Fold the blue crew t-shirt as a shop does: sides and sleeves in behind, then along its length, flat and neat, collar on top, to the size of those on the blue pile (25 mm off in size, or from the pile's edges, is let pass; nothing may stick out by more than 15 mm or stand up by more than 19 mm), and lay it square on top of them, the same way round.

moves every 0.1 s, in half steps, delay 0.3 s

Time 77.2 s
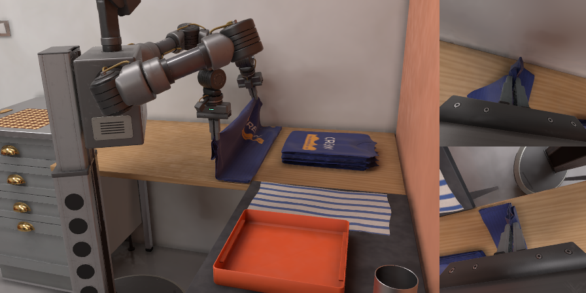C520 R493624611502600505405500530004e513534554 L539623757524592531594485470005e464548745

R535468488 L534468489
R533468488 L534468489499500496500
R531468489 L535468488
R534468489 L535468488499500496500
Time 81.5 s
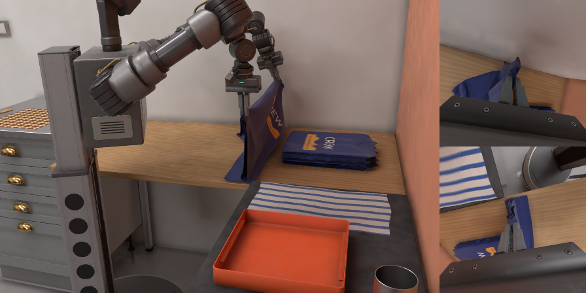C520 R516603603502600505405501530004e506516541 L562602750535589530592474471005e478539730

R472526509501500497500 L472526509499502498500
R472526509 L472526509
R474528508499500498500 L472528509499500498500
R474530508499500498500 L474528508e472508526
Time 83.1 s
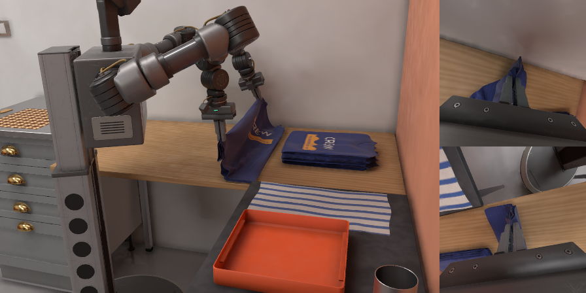C520 R497627609508600503405506530004e511528556 L543626756538588527591469471005e459551750

R476530507 L476530507
R476530507501500497500 L474530508499500498500
R474530508501500497500 L474530508
R474530508499500498500 L474528508497500499500
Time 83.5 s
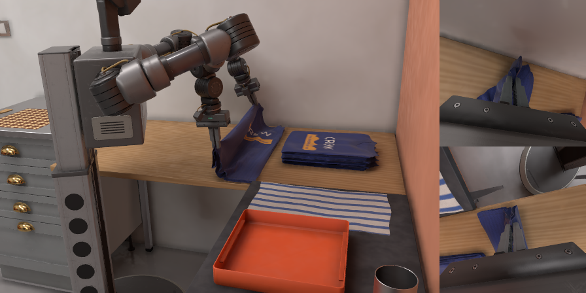C520 R491634611509600503405508530004e512534564 L538633757540588526590468471005e453556754

R474528508499500498500 L474528508
R474528508 L474528508499500498500
R471528507499500498500 L472528509
R471528507499500498500 L472528509499500498500
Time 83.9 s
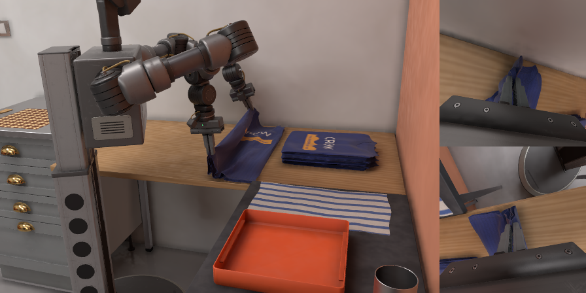C520 R487640613510599502405509530004e511538569 L533639759540588525590467472005e449558756

R473528506 L472528509
R474528508499500498500 L471528507498500497500
R472528509 L471528507e473508511
R470528509501500497500 L472526509499502498500
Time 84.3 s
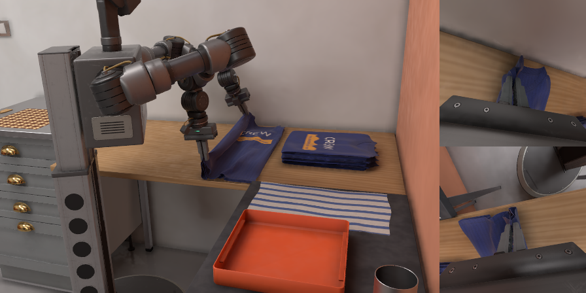C520 R481646614511599502405510530004e510543577 L527645761541588524590466472005e444562759

R471524507501500497500 L474524508499502498500
R474522508e483514536 L471524507
R476520507499500498500 L474520508499500498500
R476518507 L476518507
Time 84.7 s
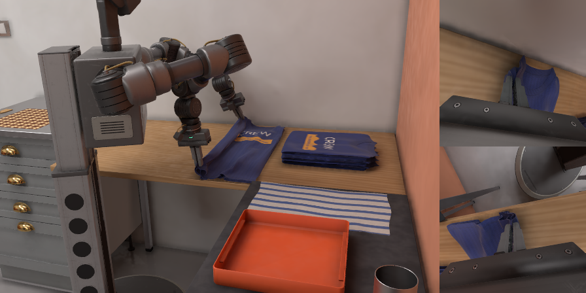C520 R475652616513599502405512530004e508549585 L522651763542587523589464472005e438564761

R478516507 L478514507
R482514505 L482512505499500498500
R485512503499500498500e491520518 L485510503
R485508503e495526513 L486510505
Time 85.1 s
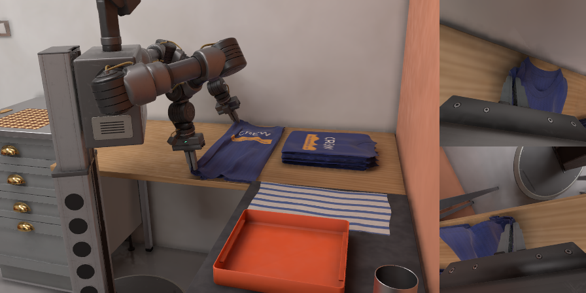C520 R470656618514599501406513530004e503553593 L516655764543587523589463472005e432566763

R488506503e502532503 L488508503
R491506501e503528501 L492506503
Re502516499 L496502501
hold
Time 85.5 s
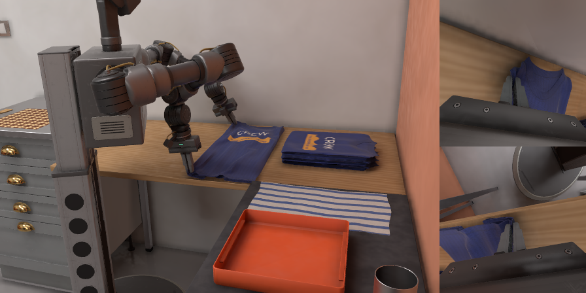C520 R467658619515599501406514530004e502558596 L513657765544587522589463472005e429567763

hold
hold
R500500500
hold
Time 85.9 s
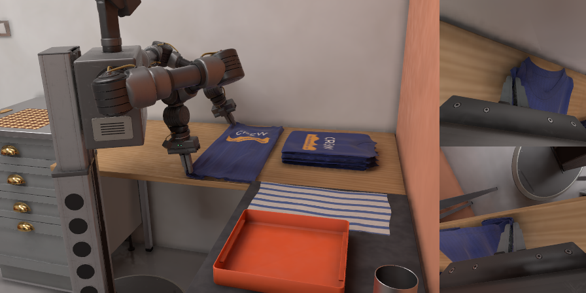C520 R466659619515599501406514530004e503560595 L512658766544587522588463472005e428568763

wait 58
R497500499
R496500501e499508503 L496500501
R494500502e502512499 L494500502
R494502502501500502500e504510495 L492500503499500498500e487500502
R491502501502500503500e506508494 L492500503499500498500
R492498503502500503500e506500494 L496496501499500496500
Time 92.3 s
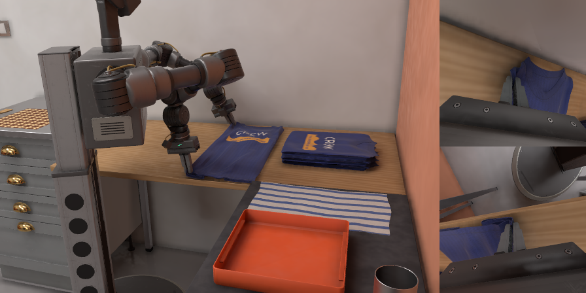C520 R466659619515599501406514530004e503560596 L512658766544587522589463472005e428567763

R493502500501500504500e504504495 L491502501
R494498502501500504500e502500496 L492498503
R494498502501500504500 L496498501499500498500
R496502501 L494502502499500498500
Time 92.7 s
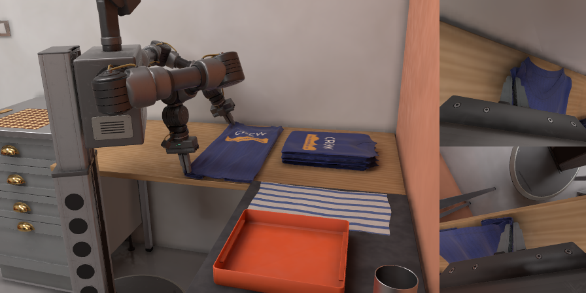C520 R464659620512599502405511530004e503562595 L510658766545587522588461472005e425568764

R497500499502500503500 L496500501499500496500
R496500501502500503500
hold
hold
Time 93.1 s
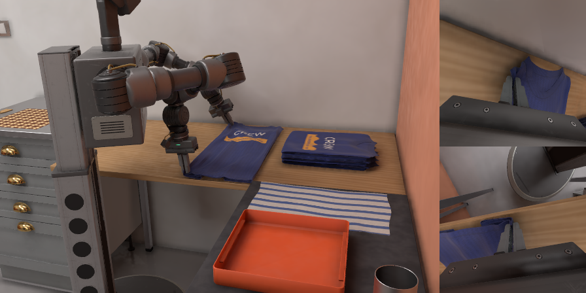C520 R463659620510599502405509530004e504562594 L509658766546586521587460472005e424568764

hold
hold
R500498500500500500511 L498498501500500500510
R500496500500500500522 L498496501500500500521
hold
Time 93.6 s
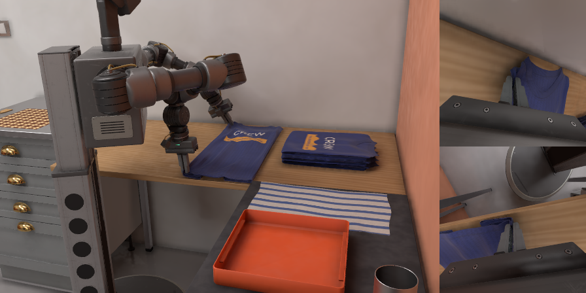C520 R463659620509600503405507530004e505563593 L509658767547585521587459473005e423568764

R499496498500500500522 L497496499500500500514
R500496500 L497496499
R498494501501500502511 L497494499500500500511
R498494501 L496492498
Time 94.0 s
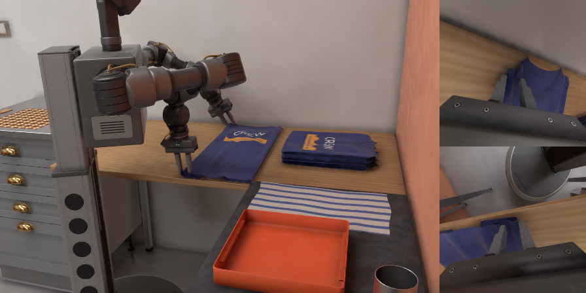C520 R463658620509600503405507530033e505563593 L509657767547586521587459473033e422568764

R500494500500500500506 L494492499500500500507
R500492500500500500500 L496492501
R498490501 L494490502
R498488501499500503500 L491488501
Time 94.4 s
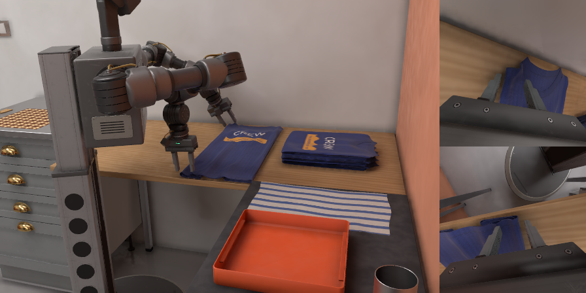C520 R463657621508600504405506530054e505562593 L508656767547586521587459473054e421568765

R497486502 L491486501
R497480502501500502500 L493480500
R498476501502500503500 L492476498
R501470502 L493470497
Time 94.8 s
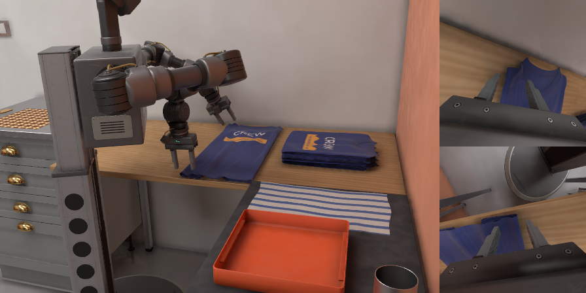C520 R462655621507600503405506530055e505560592 L506654767547586521587459473055e419567765

R499464503501500504500 L495464496
R499462503501500504500 L498460497
R501462504501500504500 L498462497
R499476503 L499476498
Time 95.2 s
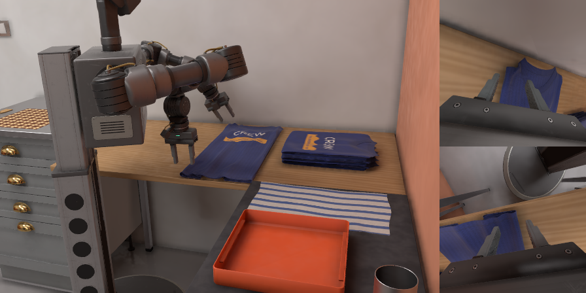C520 R462649621505600504405504530055e506556591 L505649767547585521587459473055e416567765

R500490500501500502500 L499490498
hold
hold
hold
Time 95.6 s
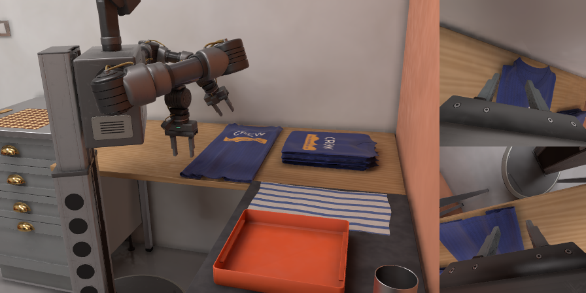C520 R462643622503600505405501530055e507551588 L505642766547586521587459473055e414566765

R500494500 L500494500
R500482500e498478501 L500482500e500480500
R500466500e498462501 L500466500e500462500
R499454498e500454500 L501452497e500454500
R499446498e501448497 L499444498e497456499
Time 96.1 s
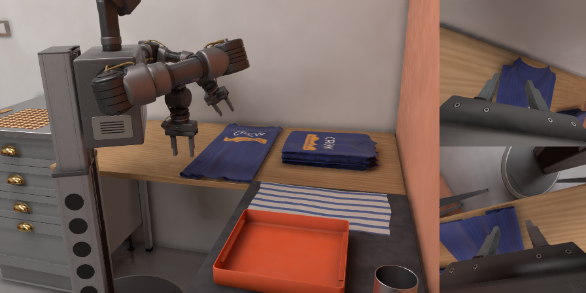C520 R462643622502600505405501530055e507551587 L505642766547586521587459473055e414566765

R500450500e499450498 L499450498e498456501
R500458500e500458500 L500458500e500460500
R500458500e500460500 L500458500e500460500
R500456500e500458500 L500458500e500458500
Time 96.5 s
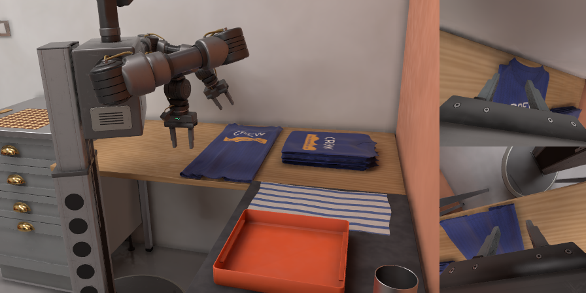C520 R462634622502600505405501530055e507541587 L505633766547586521587459473055e414557765

R500458500e500458500 L502456499e500456500
R499460498e500460500 L500458500e500458500
R499462498e500460500 L500460500e500460500
R500462500e500462500 L500464500e500462500
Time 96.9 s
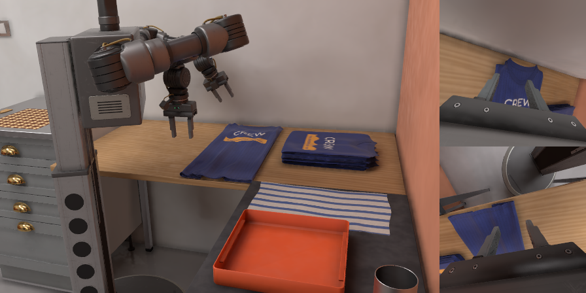C520 R462624622502600505405501530055e506532587 L505624766547586521587459473055e414548765

R500462500e500462500 L500462500e500462500
R500462500e500464500 L500462500e500462500
R502464499e500464500 L499464498e500464500
R500472500e501470502 L499470498e500462500
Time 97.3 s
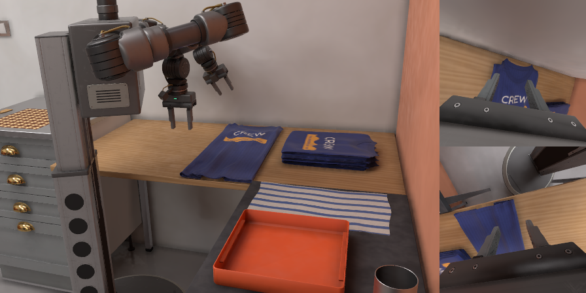C520 R462616622502600505405501530055e506524587 L505615766547586521587459473055e414540765

R499484498e501482502 L499484498e502472499
hold
hold
hold
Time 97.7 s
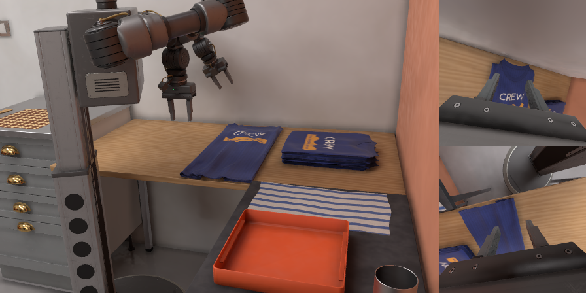C520 R462609622502600505405501530055e507517587 L504608766547586521587459473055e414532765

L500498500
hold
R503500498500498500500 L500498493
R511500498500496500500 L500500486498498501500
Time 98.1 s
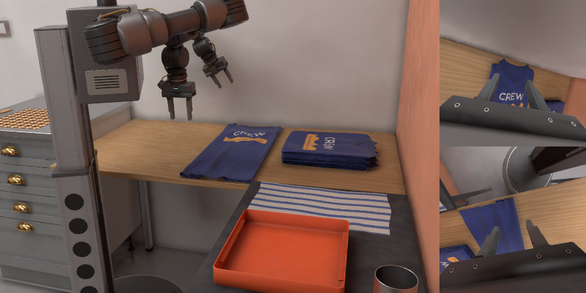C520 R462608622502600505405501530055e507516587 L505608766547586521587459473055e414531765

R517502496503494501500 L499502474497494502500
R523502494503492501500 L500502464496492505500
R528502491503490501500 L500502450496492505500
R535502491503488501503 L500502442494490506503
R541504489503486501500 L498504433493488507500
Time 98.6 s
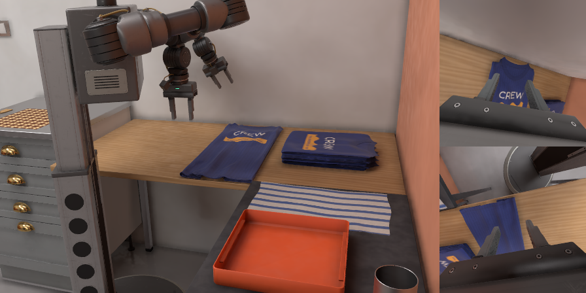C520 R464609622502600506404501528055e508516585 L504608764546586521588459475055e415530765

R545504489503484501500 L499504423493486507500
R550504488504482499500 L497506417491484508500
R551504487504482499500 L498506415491484508500
R550504485506482501500 L499506416491484508500
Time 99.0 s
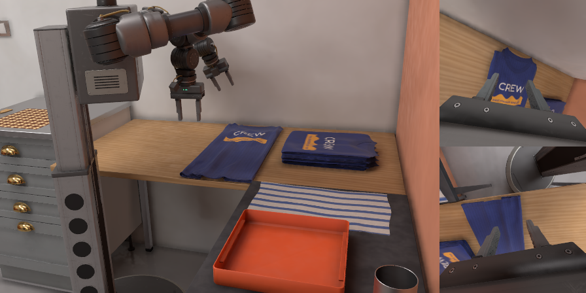C520 R472609620501600508402499518058e513518575 L504609750540589521591462484058e427528764

R549504486506482501500 L499504416491484508500
R550504488504484499500 L497506417491484508500
R550504488504484499503e509498453 L497506417491484508503
R550504488503482501500e507500454 L497506417491484508500e583474456
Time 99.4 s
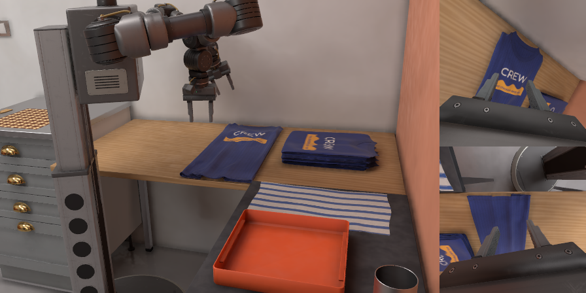C520 R481610617499599511400499507058e516520565 L504610735534592520594466495058e439526760

R550504488503482501500e507504457 L499504416491484508500e583464448
R549504486504482499500e505506458 L499504416491484508500e578472445
R549504486506482501500 L498504415490484510500
R547504487506482501500 L497506417490484510500
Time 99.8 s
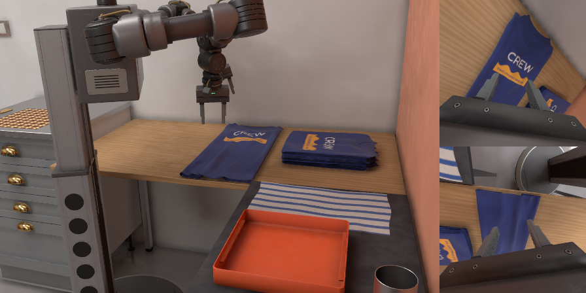C520 R492611615498599513400498494061e518520555 L503611718527595517596472508061e456522753

R548504489504484499500 L496504416491484508500e565490439
R548506489504484499500 L497506417491484508500e561486437
R549504486503482501503 L499504416491486508503e556490436
R550504485503482501500 L499504416491484508500
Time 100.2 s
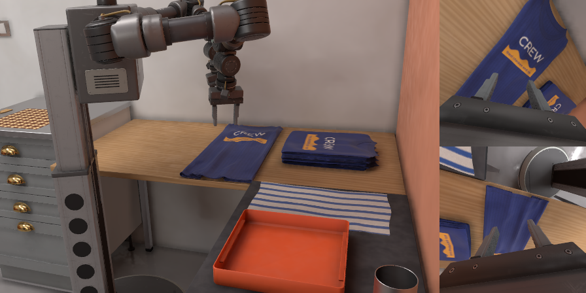C520 R502612612495599516402498481061e519522546 L503612700519597514595479521061e471518741

R550504488504482499500 L498504415491484508500
R548504489504484499500 L497506417491484508500
R547504487504484499500 L497506417491486508500
R547504487504484499500 L499504421491486508500
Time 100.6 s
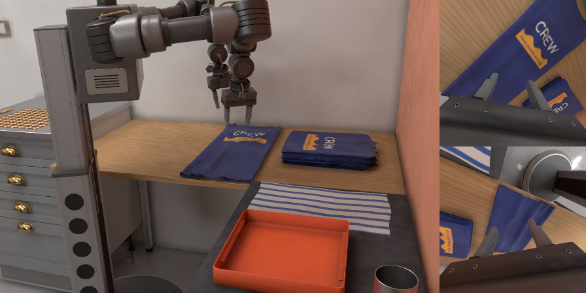C520 R512613610492598518405498468064e519522541 L503613683512599510593486533062e483517728

R543504488503484501500 L499504428493486507500
R535502491503486501500 L499502438493488504500e522502458
R530502494503490501503 L499502448493492504503
R523500494503492501500 L499502462495494503500
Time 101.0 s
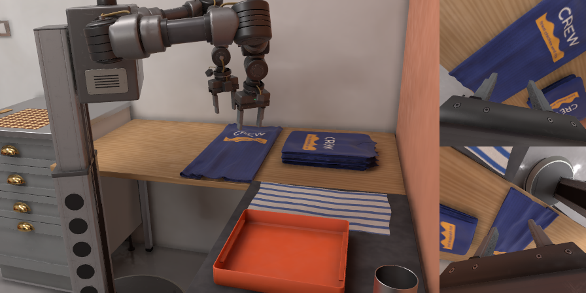C520 R522614607490598520410499457064e519523537 L502614665505600505590494544064e491519716

R517502496502494499500 L499502470495494503500
R511500498502496499500 L499500481
R504500499500498500500
R500500500
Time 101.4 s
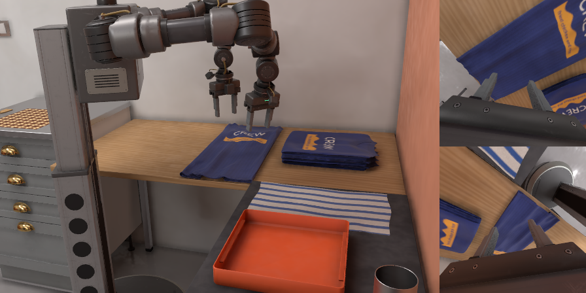C520 R529615605487597521414500449067e519523537 L502615653501600501586499551067e496520707

hold
hold
hold
hold
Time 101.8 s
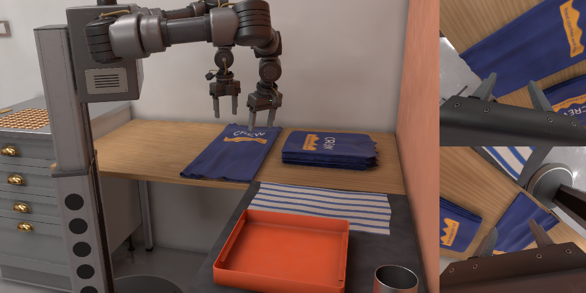C520 R531615605487597521415500448067e519523537 L502615652500600500586500552067e496520706

B500500505
B500500514
B500500524
L498500504 B500500533
B500500542
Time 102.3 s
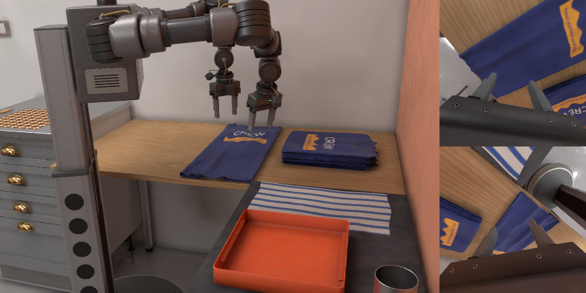C520 R530615606487597521415500448067e520523537 L502615652500600500586500552067e496520707

R499498503 B500500550
R499498503 L499500503 B500500557
R499500503 B500500564
L498500501500498500500 B500500570
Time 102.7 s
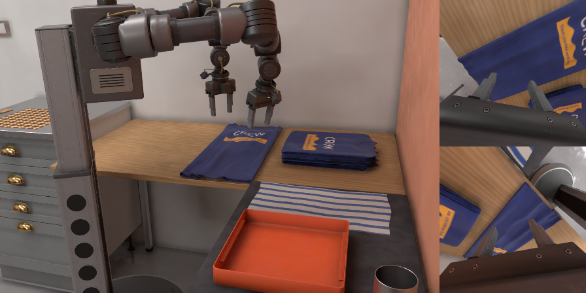C520 R530615617485597520420500440067e525523549 L497615661500600500581500559067e486520715

B500500575
B500500579
R498498501 B500500581
B500500583
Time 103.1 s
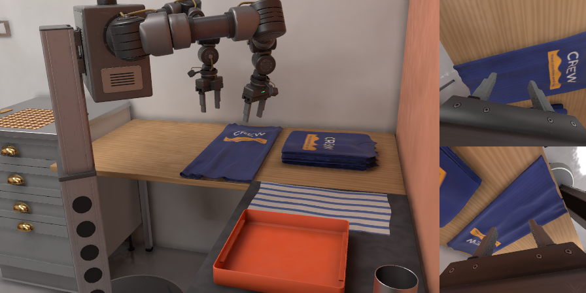C520 R525615641482597517432500427067e533523573 L485615678500600500568500573067e464520729

B500500585
B500500583
B500500583
B500500581
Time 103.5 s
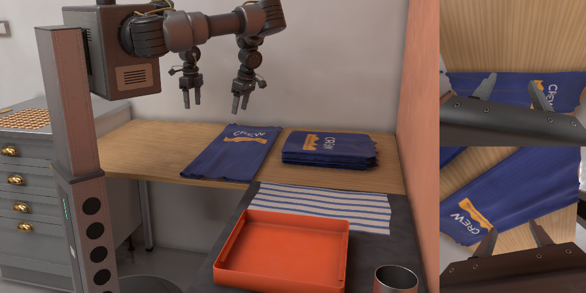C520 R513615670479597512451500413067e537523605 L465615696500600500548500587067e432520741

B500500578
B500500571
B500500566
B500500561
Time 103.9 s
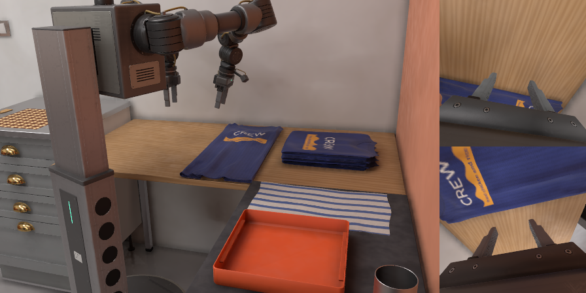C520 R493615695476597506474500403067e532523638 L441615709500600500526500597067e398520745

B500500553
B500500546
R503500499 B500500536
B500500527
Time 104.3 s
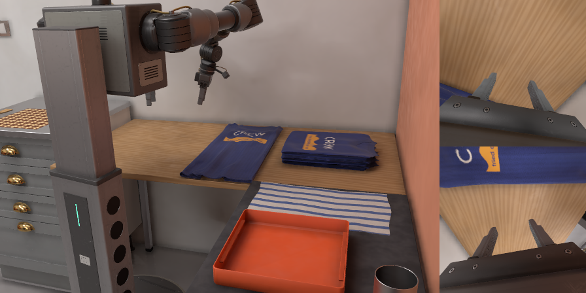C520 R473615712476597501493500400067e523523664 L419615715500600500506500600067e371520742

R504500497 B500500519
L504500500 B500500509
R504500497 L504500500500502500500 B494500502
R503500499 B482500499
